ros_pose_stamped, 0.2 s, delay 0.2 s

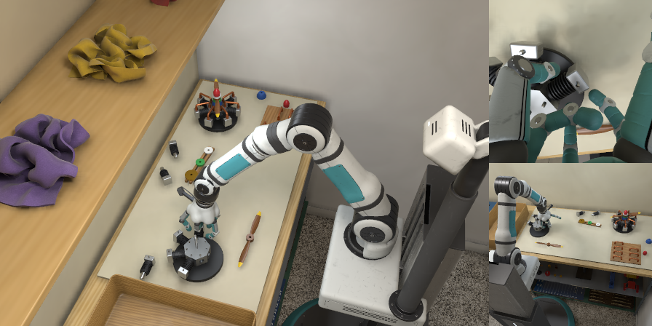R 595 7 87, 15 5 -99, -95 -26 -16, 54, tips 0 -35 147, 112 -36 129, 20 28 147, -20 28 146, 20 7 93. Base. Camera 180 900 1487, 19 -65 -74, -96 -28 0
pose: {position: {x: 0.5948, y: 0.0071, z: 0.0869}, orientation: {x: -0.791, y: 0.606, z: -0.044, w: 0.069}}
gripper: {position: 0.0537}
thumb: {thumb_x: 0.0000, thumb_y: -0.0350, thumb_z: 0.1466}
index: {index_x: 0.1117, index_y: -0.0359, index_z: 0.1294}
middle: {middle_x: 0.0205, middle_y: 0.0281, middle_z: 0.1468}
ring: {ring_x: -0.0205, ring_y: 0.0280, ring_z: 0.1465}
little: {little_x: 0.0196, little_y: 0.0069, little_z: 0.0933}
base: {forward: 0.0000, left: 0.0000, turn_left: 0.000}

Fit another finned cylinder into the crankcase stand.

pose: {position: {x: 0.6025, y: 0.0169, z: 0.1577}, orientation: {x: -0.895, y: 0.440, z: -0.048, w: 0.049}}
gripper: {position: 0.0535}
thumb: {thumb_x: 0.0000, thumb_y: -0.0350, thumb_z: 0.1467}
index: {index_x: 0.1118, index_y: -0.0360, index_z: 0.1293}
middle: {middle_x: 0.0205, middle_y: 0.0279, middle_z: 0.1469}
ring: {ring_x: -0.0202, ring_y: 0.0281, ring_z: 0.1458}
little: {little_x: 0.0195, little_y: 0.0069, little_z: 0.0933}
